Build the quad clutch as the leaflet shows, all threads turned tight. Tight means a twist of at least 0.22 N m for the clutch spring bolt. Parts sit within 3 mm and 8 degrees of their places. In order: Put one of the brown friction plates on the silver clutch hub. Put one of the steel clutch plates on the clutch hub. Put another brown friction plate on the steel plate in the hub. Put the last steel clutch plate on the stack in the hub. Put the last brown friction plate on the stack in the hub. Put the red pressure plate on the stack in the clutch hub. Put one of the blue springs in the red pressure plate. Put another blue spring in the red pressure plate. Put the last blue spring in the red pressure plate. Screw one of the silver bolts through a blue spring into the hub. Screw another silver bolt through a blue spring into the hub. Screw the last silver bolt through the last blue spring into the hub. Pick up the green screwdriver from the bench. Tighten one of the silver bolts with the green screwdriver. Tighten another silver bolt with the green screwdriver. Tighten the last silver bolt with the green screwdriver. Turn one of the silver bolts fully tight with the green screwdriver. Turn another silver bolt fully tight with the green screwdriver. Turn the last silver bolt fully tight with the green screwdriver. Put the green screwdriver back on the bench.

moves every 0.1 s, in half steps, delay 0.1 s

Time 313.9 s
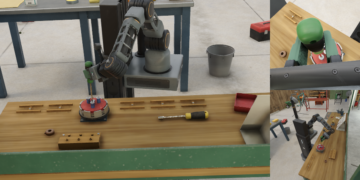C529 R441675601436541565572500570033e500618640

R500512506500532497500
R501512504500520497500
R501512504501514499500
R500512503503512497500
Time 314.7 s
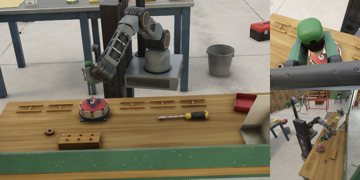C529 R441675601457541580588500547033e495626634

R500512503502508496500
hold
R500512503502508496500
hold
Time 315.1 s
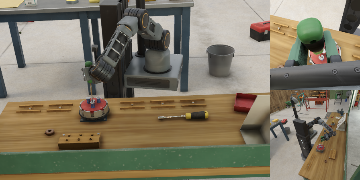C529 R441675601459541582590500544033e494627633

R500512503502506496500
hold
hold
R501504504501498499500
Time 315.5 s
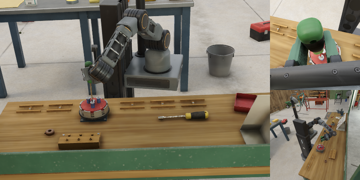C529 R441675601461541582590500543033e494628633

R501496504501494499500
R500484503500494497500
R501472504503492497500
R501478504501484499500
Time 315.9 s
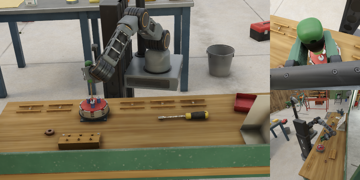C529 R441673602458541581589499546033e495625635

R504490504500472500500
R505498509499460501500
R507498510500448500500
R505496512500442500500
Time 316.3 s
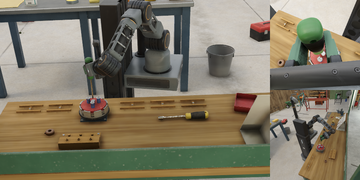C529 R442671603440541569575499566033e502615643

R505496512500440500500
R508496512500440500500
R509498513500440500500
R508498512500438500500
